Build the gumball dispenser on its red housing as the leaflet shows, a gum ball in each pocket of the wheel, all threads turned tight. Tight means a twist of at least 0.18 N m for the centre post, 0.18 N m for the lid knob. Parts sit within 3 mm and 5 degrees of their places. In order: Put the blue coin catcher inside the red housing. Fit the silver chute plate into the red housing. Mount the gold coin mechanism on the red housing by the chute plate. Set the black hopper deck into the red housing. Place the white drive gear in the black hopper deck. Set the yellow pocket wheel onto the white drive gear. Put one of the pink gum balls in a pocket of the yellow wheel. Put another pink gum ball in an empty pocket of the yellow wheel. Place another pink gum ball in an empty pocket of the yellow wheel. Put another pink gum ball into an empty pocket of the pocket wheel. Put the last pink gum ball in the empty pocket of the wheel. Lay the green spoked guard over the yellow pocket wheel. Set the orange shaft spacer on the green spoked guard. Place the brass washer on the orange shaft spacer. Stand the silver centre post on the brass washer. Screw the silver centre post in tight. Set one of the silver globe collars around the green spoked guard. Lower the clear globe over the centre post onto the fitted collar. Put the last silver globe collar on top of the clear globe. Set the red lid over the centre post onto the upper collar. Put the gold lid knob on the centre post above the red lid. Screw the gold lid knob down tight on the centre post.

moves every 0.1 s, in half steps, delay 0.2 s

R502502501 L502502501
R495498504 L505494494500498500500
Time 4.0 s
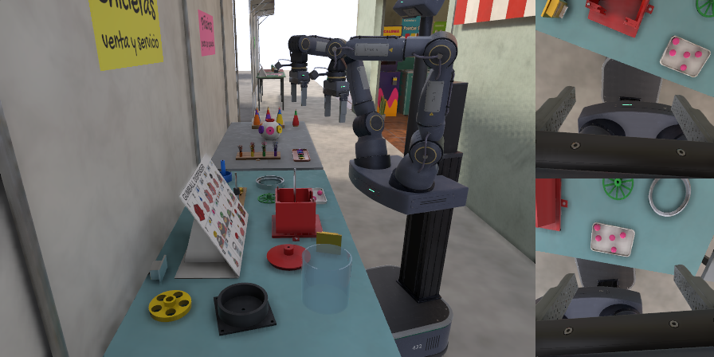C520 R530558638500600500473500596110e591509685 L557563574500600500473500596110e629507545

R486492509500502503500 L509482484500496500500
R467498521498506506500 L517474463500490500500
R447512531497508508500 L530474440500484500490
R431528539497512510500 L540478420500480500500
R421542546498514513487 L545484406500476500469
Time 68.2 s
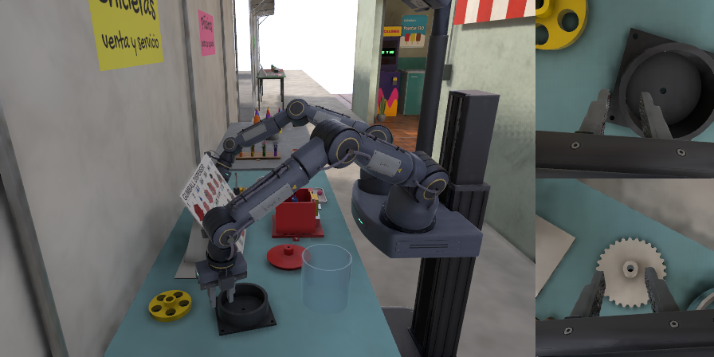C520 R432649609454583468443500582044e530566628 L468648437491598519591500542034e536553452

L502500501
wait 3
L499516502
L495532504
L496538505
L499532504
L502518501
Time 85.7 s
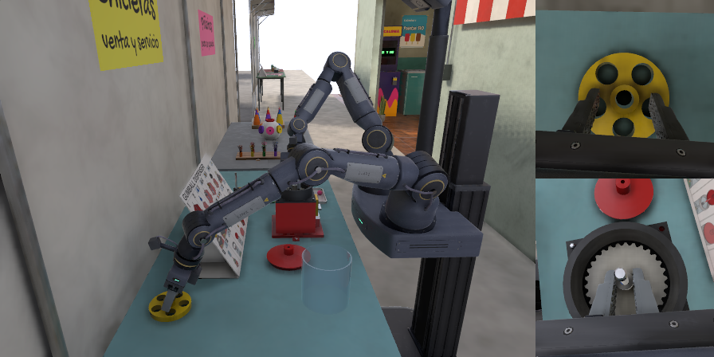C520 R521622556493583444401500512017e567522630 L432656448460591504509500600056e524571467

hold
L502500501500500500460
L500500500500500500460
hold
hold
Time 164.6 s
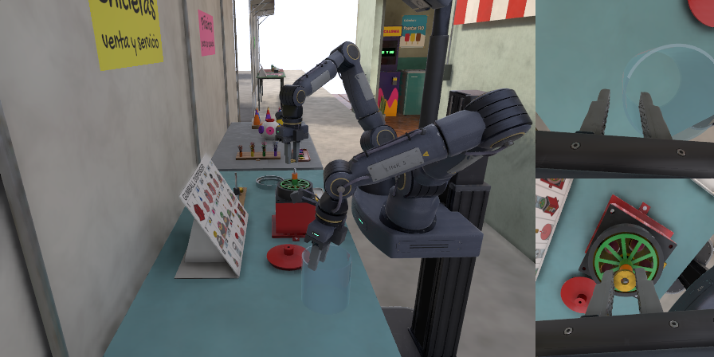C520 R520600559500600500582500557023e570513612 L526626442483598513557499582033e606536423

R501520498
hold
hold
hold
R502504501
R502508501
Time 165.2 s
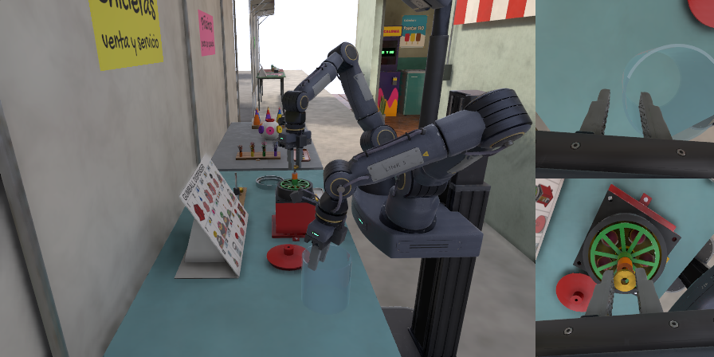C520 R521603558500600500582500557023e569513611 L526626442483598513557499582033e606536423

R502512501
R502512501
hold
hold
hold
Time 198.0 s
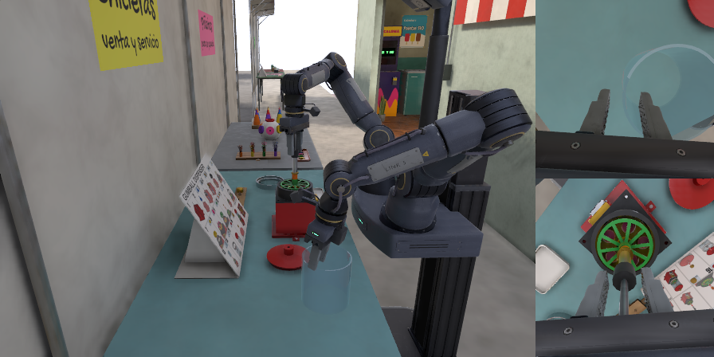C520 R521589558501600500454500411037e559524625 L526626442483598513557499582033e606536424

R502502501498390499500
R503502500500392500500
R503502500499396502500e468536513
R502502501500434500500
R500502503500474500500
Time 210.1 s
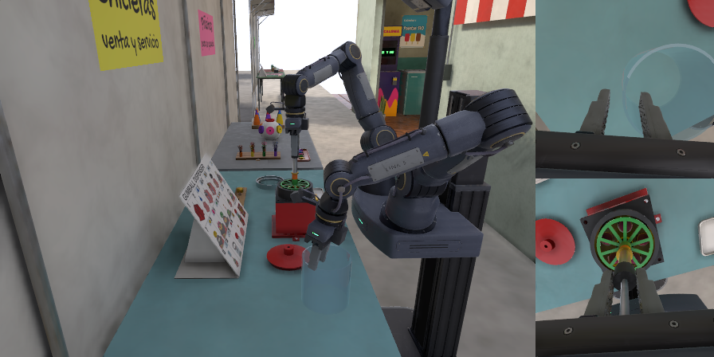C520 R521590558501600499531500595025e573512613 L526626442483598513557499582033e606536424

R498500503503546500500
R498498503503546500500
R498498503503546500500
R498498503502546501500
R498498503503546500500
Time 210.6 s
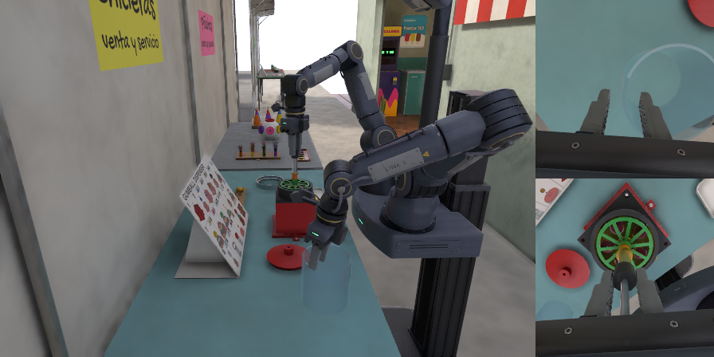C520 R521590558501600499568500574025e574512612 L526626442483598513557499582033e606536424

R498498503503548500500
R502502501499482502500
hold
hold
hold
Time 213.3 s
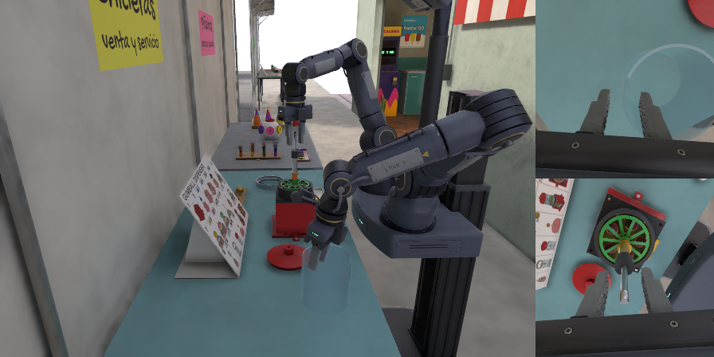C520 R521577558501600499587500549037e578510611 L526626442483598513557499582033e606536424

R485472524502498501500
R468492546504498501500
R456508567506498502500
R444524578505496504500
R440532588506494505500
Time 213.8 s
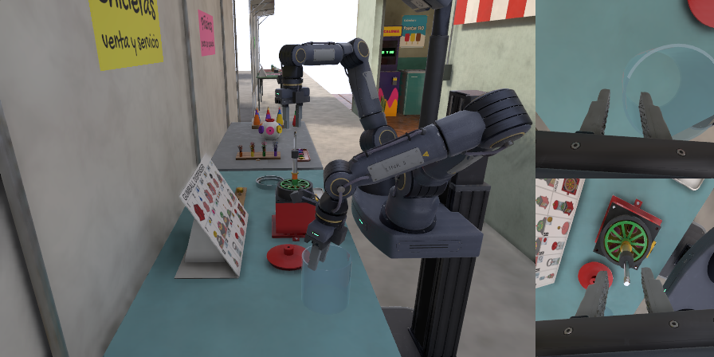C520 R516567565500600501587499549037e578510612 L526626442483598513557499582033e606536424

R438538591508494506500
R436542590508494506500
R436546590508494506500
R439548589511494506496e468518516
R440548588510494507500
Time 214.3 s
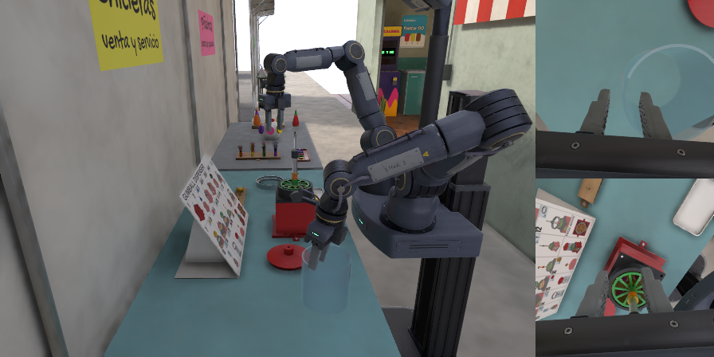C520 R500576587496600506584500554037e573513615 L526626442483598513557499582033e606536424

R440550585510494507495
R440554585510494507500
R441556583510494507500
R442556582508492509500
R443558580508492509500
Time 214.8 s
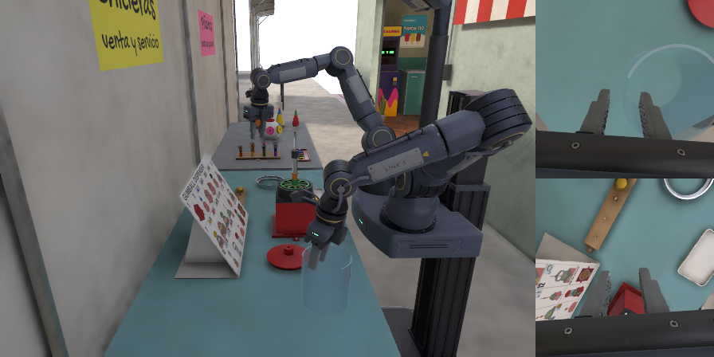C520 R484590610490598515581499558032e563519619 L526626442483598513557499582033e606536424

R442562579511494508500
R442566579511494508500
R443568577508494509500
R447570575508494509500
R446572570508492509500
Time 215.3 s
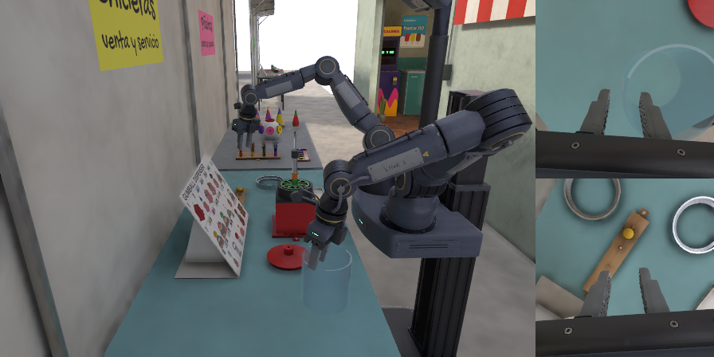C520 R468606631483596522577499563032e552529623 L526626442483598513557499582033e606536424

R446576567508492509500
R450580565507494508500e459566525
R453584560507496508500
R456588557507496508500
R459590549507494508500
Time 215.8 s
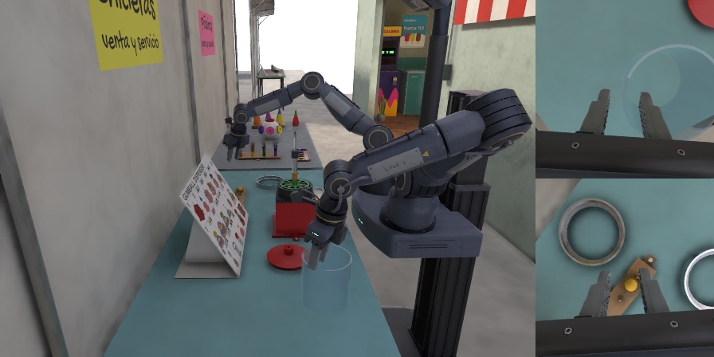C520 R454626650476593527573499568032e540546629 L526626442483598513557499582033e606536424

R466590539505494506500
R473582530504496505500
R483560517
R490542510500500503500
R498522503500500503500
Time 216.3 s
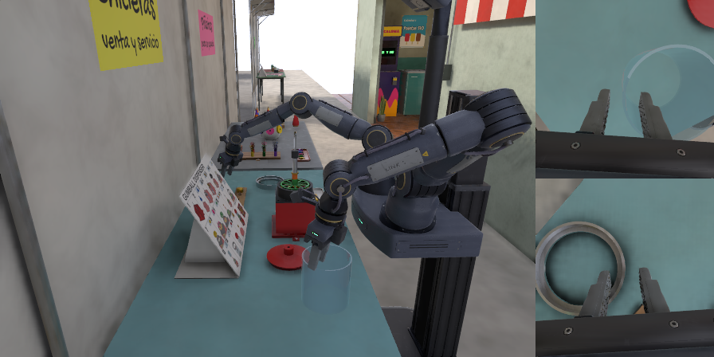C520 R445648661470590530570499571032e532564631 L526626442483598513557499582033e606536424

hold
R501500498
hold
R500502500
R498510499
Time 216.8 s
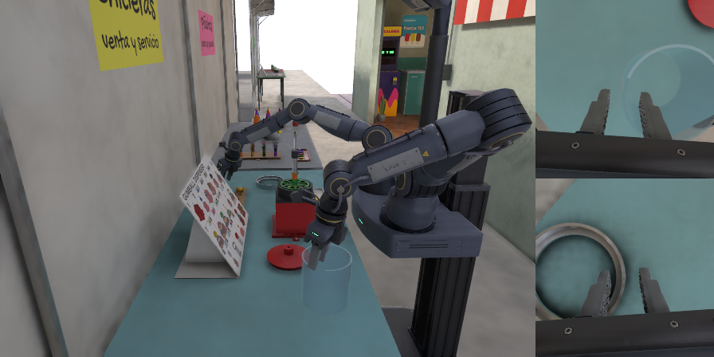C520 R444652661469590531570500571032e531566631 L526626442483598513557499582033e606536424

R497520500
R496522502
R498518503
hold
R502504501
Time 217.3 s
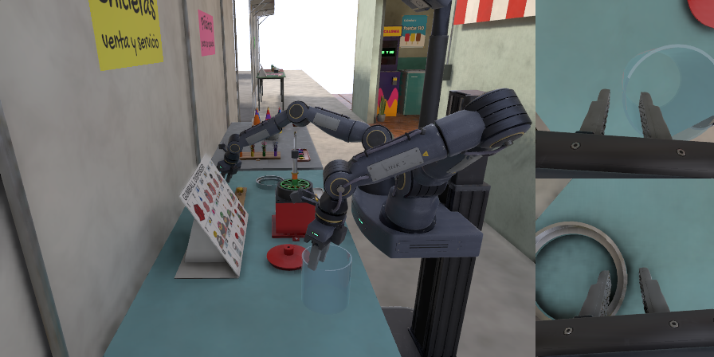C520 R443655662469590531571500571032e530570630 L526626442483598513557499582033e606536424

R502500501502500501468
hold
R500500500500500500500
hold
hold
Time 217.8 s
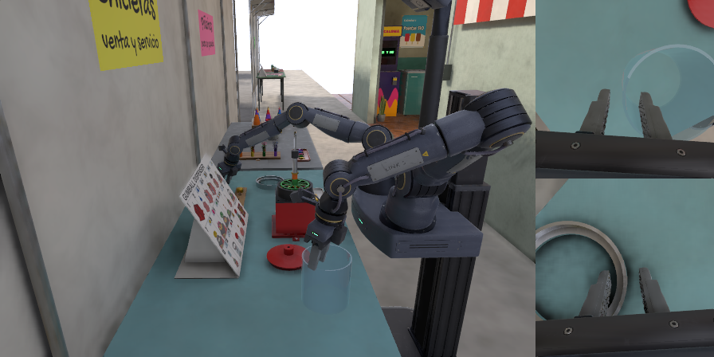C520 R443656662469590531571500571019e530570630 L526626442483598513557499582033e606536424

hold
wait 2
R503484500
R504462498
R506434495
R513416490499498502500
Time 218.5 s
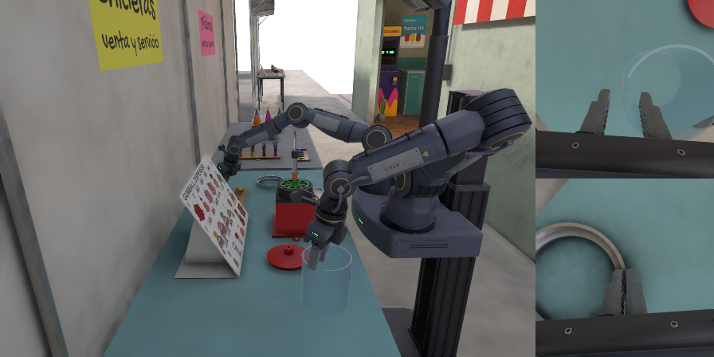C520 R443654662469590531570500571002e531567630 L526626442483598513557499582033e606536424

R521406481e534424505
R532398474500498500500
R539402464500498500500
R544404461500496500500
R549408457
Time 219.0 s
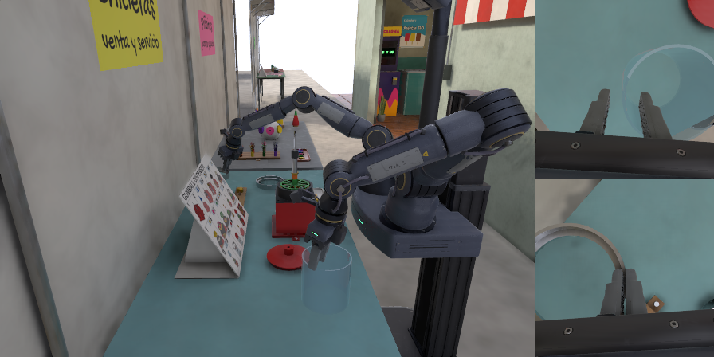C520 R448631657468590531569500572002e540547630 L526626442483598513557499582033e606536424

R552410454497498500500
R557416450497498500500
R559418447500496500500
R562420444500496500500
R563422442
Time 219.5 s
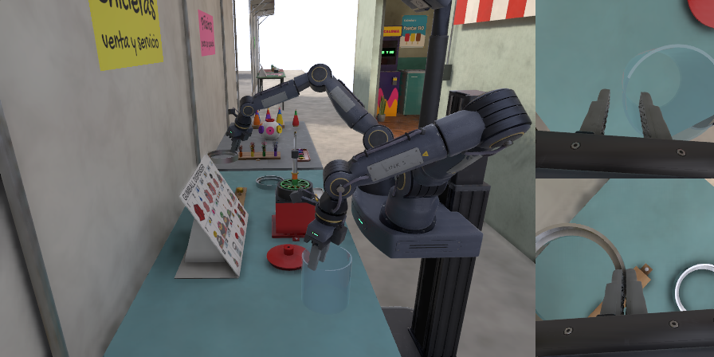C520 R461607645467590529567500574002e556527625 L526626442483598513557499582033e606536424

R563428442497496500500e569456491
R565430439
R568432438500496500500
R568434436500496500500
R568438436
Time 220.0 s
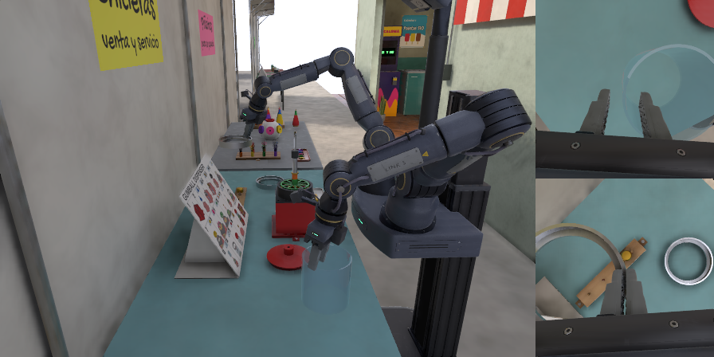C520 R478587629466590528565501576002e575515622 L526626442483598513557499582033e606536424

R570442432497498500500
R573444432498496499500
R574446430498496499500
R572450429499496502500
R574454428499496502500
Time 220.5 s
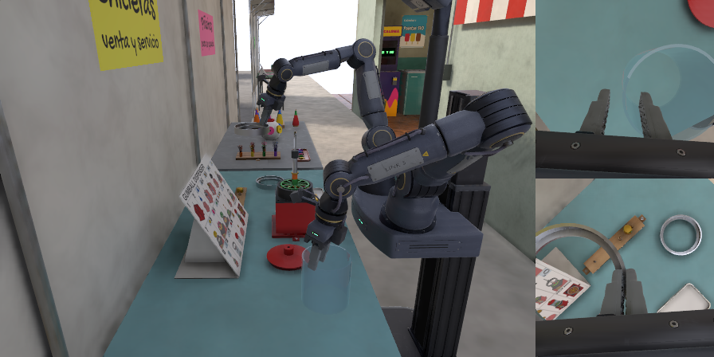C520 R496571612465590527562500579002e592509619 L526626442483598513557499582033e606536424

R578458426
R579464424498498499500
R577472423498496499500
R578482421
R576502422498498499500
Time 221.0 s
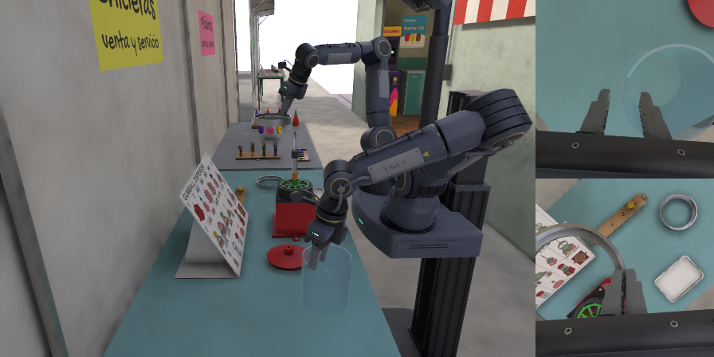C520 R516560593464590526560501580002e604509620 L526626442483598513557499582033e606536424

R566524427498498499500
R549554444
R529578461500498500500
R510590480
R500592487497498500500
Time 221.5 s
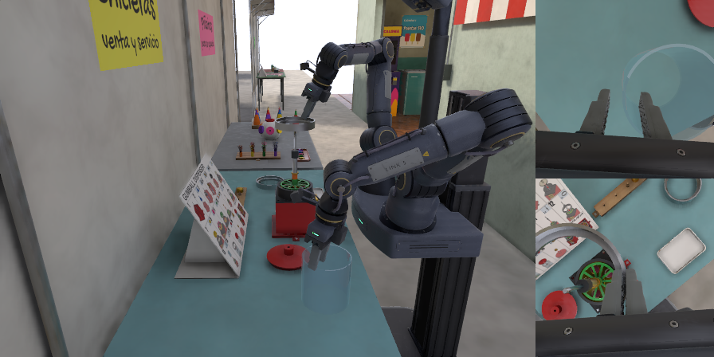C520 R532566575464590525558501581002e603509620 L526626442483598513557499582033e606536424

R495592494
R496594495
R495592496
R495590496
R496584495
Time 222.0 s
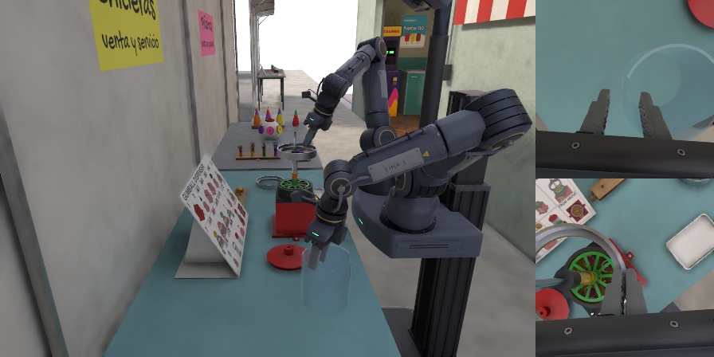C520 R532590573463590525557501582002e593508617 L526626442483598513557499582033e606536424

R496578495
R498560496
R500540497
R501518498
hold
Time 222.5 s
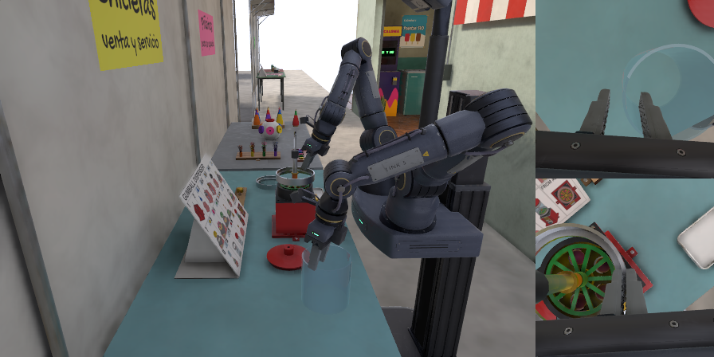C520 R530610571463590524557501582002e579510612 L526626442483598513557499582033e606536424

hold
hold
R500504500
R499508502
R500510503
R502510501
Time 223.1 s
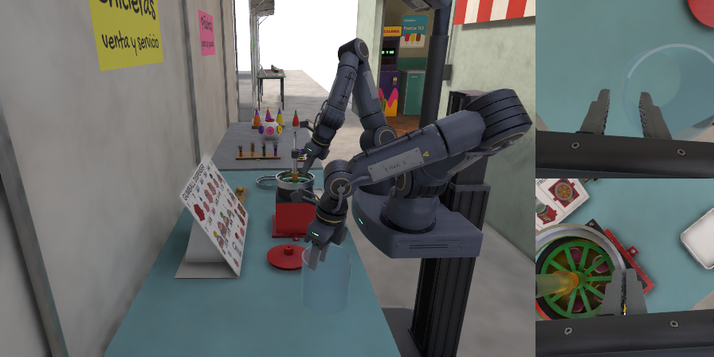C520 R530612571463590524557501582002e578510611 L526626442483598513557499582033e606536424

R502508501
R502508501
R502508501
R500508500e489504502
R500506500e490504503
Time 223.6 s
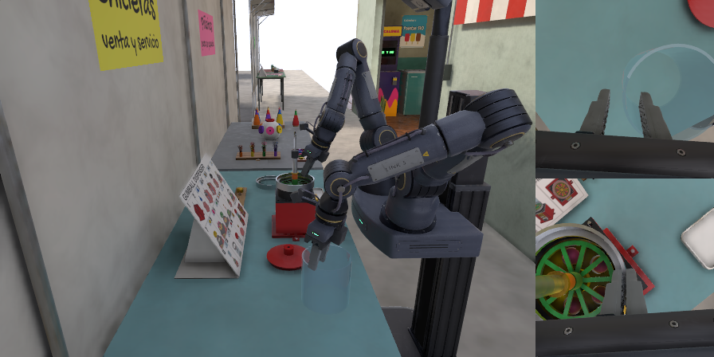C520 R530614572463590524557501582002e577510611 L526626442483598513557499582033e606536424

Re499502502
hold
hold
R502504501 L498518503
R500508503 L496536505
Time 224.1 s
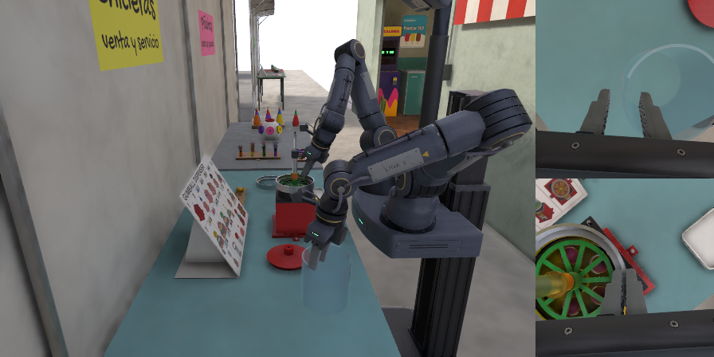C520 R530614571463590524557501582002e575511611 L526626442483598513557499582033e606536424

L496540505
L498534503
L499520502
R500502500 L499508502
hold
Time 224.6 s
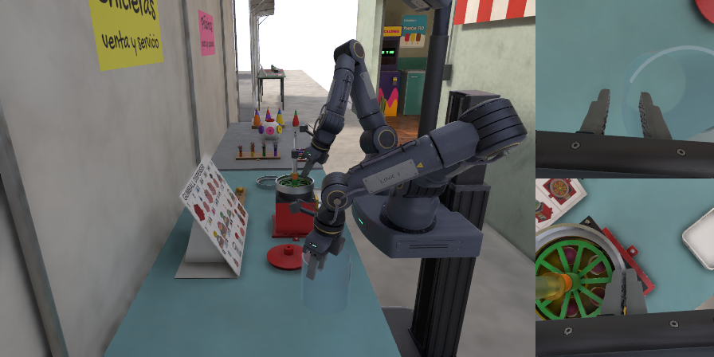C520 R530615572463590524557501582002e575511611 L525634443483598513557499582033e602540420

R500502500500500500512 L502500501500500500467
hold
hold
L500502500
hold
R502502501
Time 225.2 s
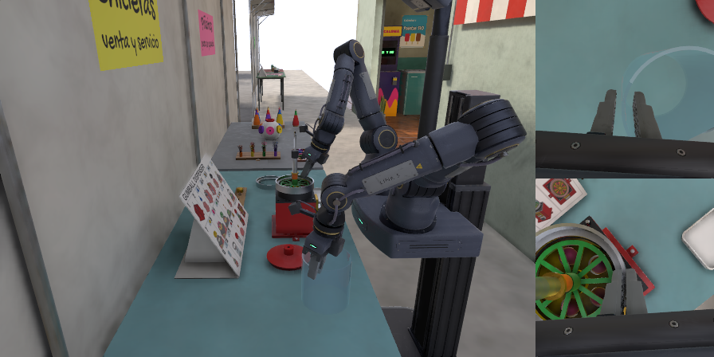C520 R530615572463590524557501582014e574511611 L525633443483598513557499582004e602540420

hold
hold
R502484501 L502484501
R502464501 L500462503
R502442501 L500434507
R502430501 L499416514
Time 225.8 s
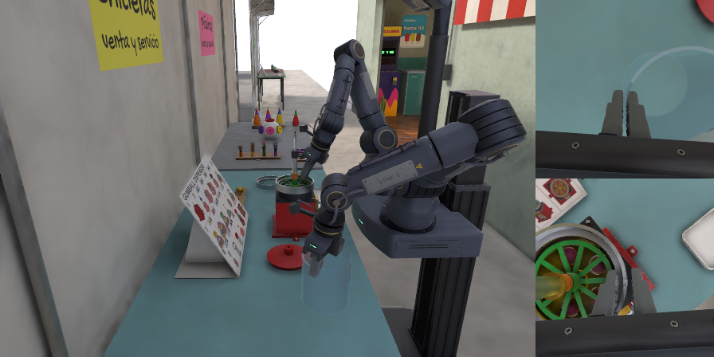C520 R530613572463590524557501582014e578510612 L525631443483598512557499582004e604538422

R502422501 L498404526
R500420503 L497398538
R499434504 L495396546
R496454512500498500500 L494400552
R485478534500498497500 L490402560
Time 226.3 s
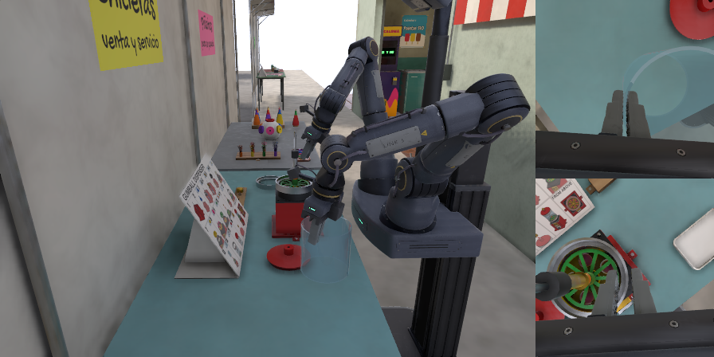C520 R530593572463590524557501582014e592508617 L524607449483598512557500582004e609526433

R474500558496496495500 L492406564
R464518578495494494500 L492412568e494478528
R461528590494492491504 L492414571e489480529
R457538595494492491500 L488414576e484476535
R457542595494490491509 L489418579
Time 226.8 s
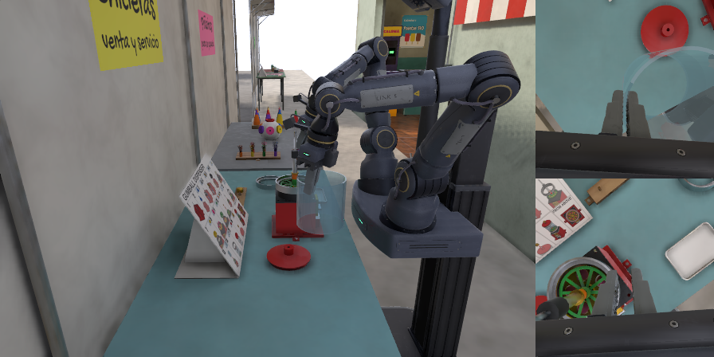C520 R524591585466592520554501584014e600509619 L522582466483598512557500582004e608518442

R460548595494488488500 L491420583
R461550593494488488505 L490424584
R462554589494490488500 L490428584
R463556590494490488500 L489432589
R463558587497488488500 L489436589
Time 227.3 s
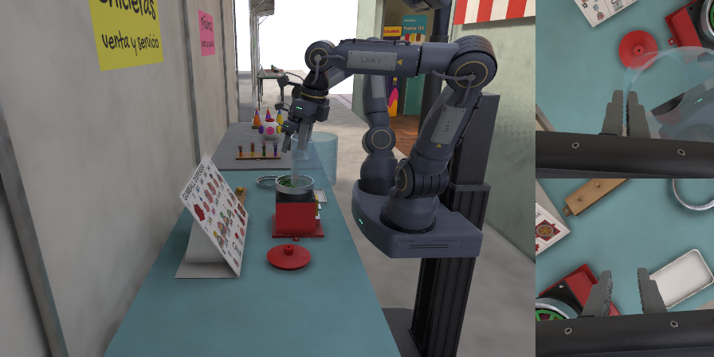C520 R513603610475596512546501589028e592510621 L519560487483598512557499582004e604509460

R465562588497488488500 L488436593
R465564584495488486500 L488442593e479486599
R465570584495488486500 L488444600503500500500e475492601
R467574578497488488500 L488454603
R469576572497490488500e435562547 L488462603
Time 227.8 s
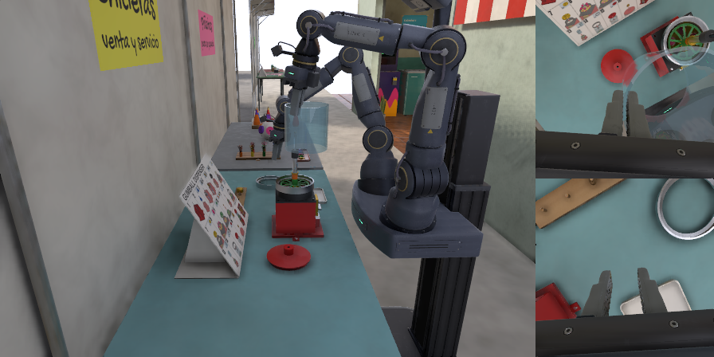C520 R503619633487599505537501593028e573519629 L516543512483598512557499582004e599504487

R472582569498490489500 L486478606
R475588561497490490500 L487498602
R481590546499492492500 L490528587
R490582530499494494500 L494554562
R496562512500496497500 L498578533e511502518
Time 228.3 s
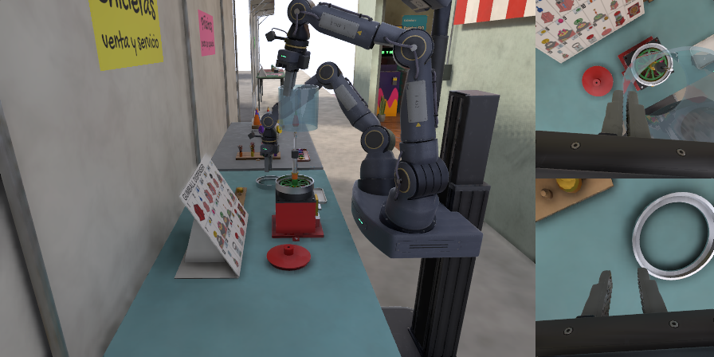C520 R495640651497600500528501596028e557537640 L512537539483598513557499582004e591506506

R499542504501498498500 L502590511e515498506
R501520498 L504596501e513498500
R501506498 L502592497e508500499
R501500498 L504592498
L504590498
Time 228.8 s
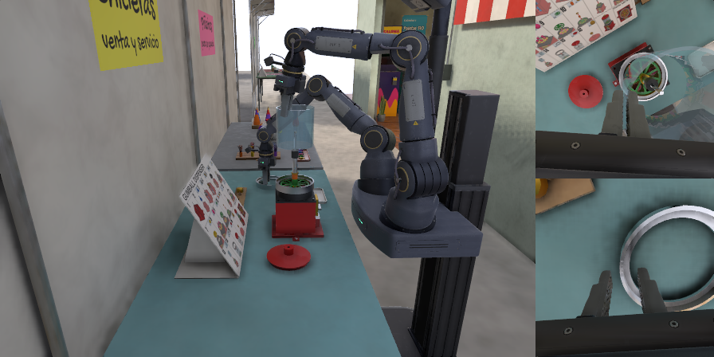C520 R494653654500600500526500597028e552544642 L511560546483598513557499582004e594506509

L504586498
L502578497
L502560497
L502540497
L503518500
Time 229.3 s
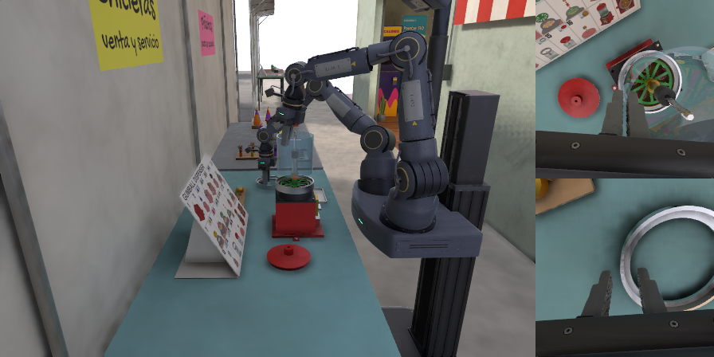C520 R494653654500600500526500597028e552544642 L511582546483598513557499582004e592507511

L503506500
hold
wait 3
R501500498 L504500495
hold
R502500497
